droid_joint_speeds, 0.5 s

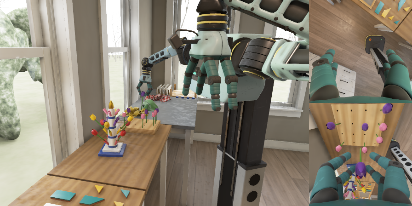R joints 67 116 -100 70 -54 67 -28, 173 -700 276, 17 15 -97, -87 49 -8, 40, tips 19 -28 131, 19 28 131, -19 19 133, -19 -18 132. L joints 113 91 -80 132 -67 114 -44, 296 331 502, 0 0 -100, 0 -100 0, 112, tips 19 66 131, 19 -66 131, -19 -66 131, -19 66 131. Torso joints 866. Base. Camera 537 721 604, -29 -92 -26, -95 30 1

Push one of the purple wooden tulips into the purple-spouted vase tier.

[0.19, 0.40, 0.12, 0.78, 0.22, -0.15, 0.20, 0.64, 0.000, 0.000, 0.000, 0.000, 0.000, 0.000, 0.000, 0.000, 0.000, 0.000, 0.000, 0.000, 0.00, 0.00, 0.00, 0.00, 0.00, 0.00, 0.00, 0.00, 0.000, 0.000, 0.000, 0.000, 0.000, 0.000, 0.000, 0.000, 0.000, 0.000, 0.000, 0.000, 0.000, 0.000, 0.000, 0.000]
